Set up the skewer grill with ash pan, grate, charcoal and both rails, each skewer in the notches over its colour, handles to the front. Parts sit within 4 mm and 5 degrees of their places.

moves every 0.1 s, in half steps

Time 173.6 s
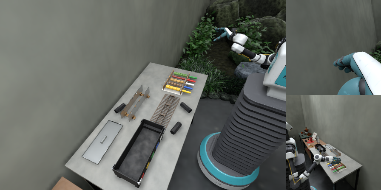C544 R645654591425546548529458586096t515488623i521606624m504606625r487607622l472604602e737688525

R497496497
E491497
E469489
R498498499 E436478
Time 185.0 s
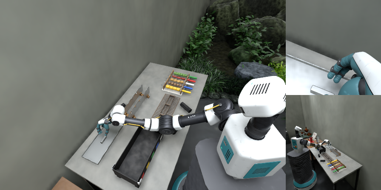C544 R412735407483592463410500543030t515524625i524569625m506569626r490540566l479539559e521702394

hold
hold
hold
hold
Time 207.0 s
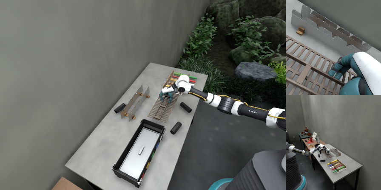C544 R527721468492599485411500546042t514518624i524575625m506576625r490540559l481536558e620695423

R488386461
R476412431
R467440408
R460470393
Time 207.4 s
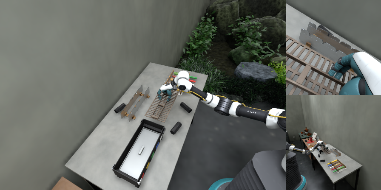C544 R522706454492599485411500546042t514518624i524575625m506576625r490540559l481536558e613693419

R460486390
R460498390
R460502390
R460504390498498501500
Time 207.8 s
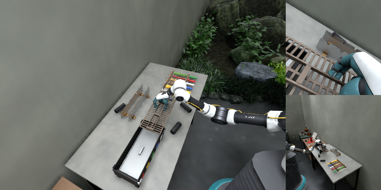C544 R513707433492599485411500546042t514518624i524575625m506576625r490540559l481536558e605700407

R459506389
R459506389
R460504390
R460504390
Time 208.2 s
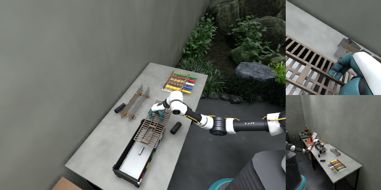C544 R504710411492598484411500545042t514518624i524575625m506576625r490540559l481536558e597704390

R460504390
R459504389
R460504390
R461504394
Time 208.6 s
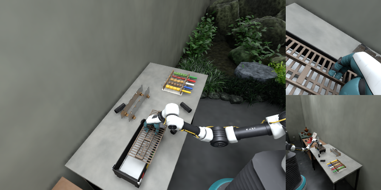C544 R496713390492598485411500545042t514518624i524575625m506576625r490540559l481536558e591703373

R465502402
R472500419
R481498440
R491496468
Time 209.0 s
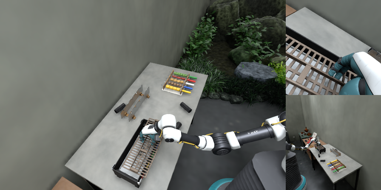C544 R490715375492598484411500545042t514518624i524575625m506576625r490540559l481536558e588700360

R498492488
hold
hold
hold
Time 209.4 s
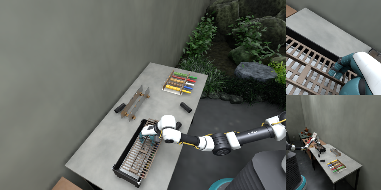C544 R490715375492598484411500545042t514518624i524575625m506576625r490540559l481536558e588700359

R493492498502500499500
R483494499
R474494501504502499500
R472494500504502499500
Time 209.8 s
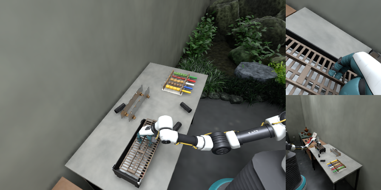C544 R485715375493599486411500546042t514518624i524575625m506576625r490540559l481536558e586696359

R470494502504502499500
R473494502504502499500
R480496501
R487496500503502500500
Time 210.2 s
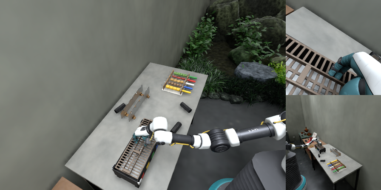C544 R480716376494599488412500547042t514518624i524575625m506576625r490540559l481536558e582688359

R494498500
R500502497
R503504497
R505504496
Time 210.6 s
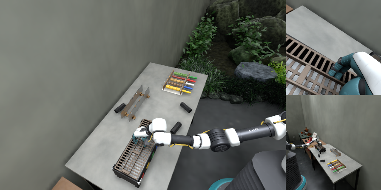C544 R479718376494599489412500547042t514518624i524575625m506576625r490540559l481536558e582687358

R502500493
R501498492
R501500492
R503502497
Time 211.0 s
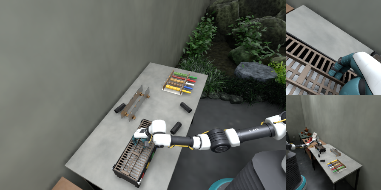C544 R478720375494599489412500547042t514518624i524575625m506576625r490540559l481536558e582687358

R504508499498500501500
R506512500497500503500
R507516502497500503500
R505518503
